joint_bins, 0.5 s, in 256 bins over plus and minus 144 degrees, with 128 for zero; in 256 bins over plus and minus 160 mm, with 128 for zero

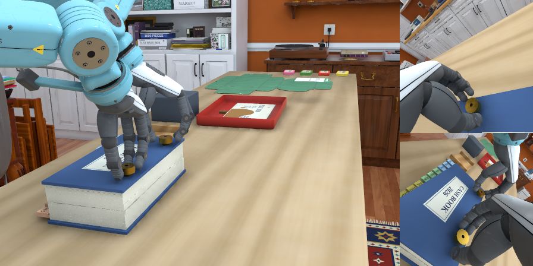R joints 103 32 -98 78 123 -58 -52, 554 -91 89, 0 0 -100, 3 100 0, 33, tips 15 23 124, 24 71 125, 6 70 125. L joints 118 14 -114 97 70 -82 115, 556 72 92, 0 -1 -100, -88 -48 0, 32, tips 15 -23 124, 24 -70 125, 6 -70 125. Torso joints 253. Base. Camera 835 -640 309, -27 92 -27, 96 28 -2

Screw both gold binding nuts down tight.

125 116 133 106 132 104 96 48 128 135 128 128 121 128 128 120 128 125 119 129 112 139 114 145 48 128 121 128 128 135 128 128 135 128 127 128 128 128
